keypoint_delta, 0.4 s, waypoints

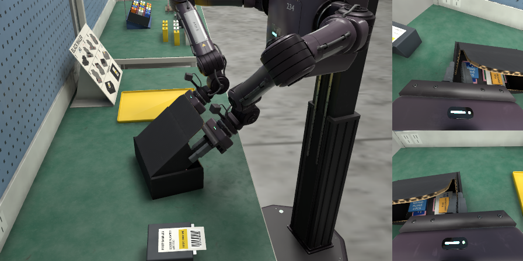R -93 683 1194, -78 57 -26, -30 3 95, 2. L -20 681 981, -77 58 -27, -35 -3 94, 16. Base. Camera 806, -1 52 86, 100 1 0

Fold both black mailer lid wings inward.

R500500500499501504501501495 L528482503 B500500500
